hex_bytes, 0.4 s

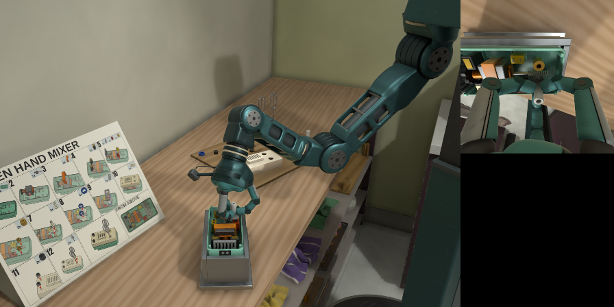R 0 605 871, 1 100 3, 48 -3 88, 8, tips 0 -11 135, 12 7 136, -11 6 136. Base. Camera 702, -1 45 89, 100 1 0

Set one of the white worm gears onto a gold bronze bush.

80D80E6E6800800800E66800800800800800800800800800800800800
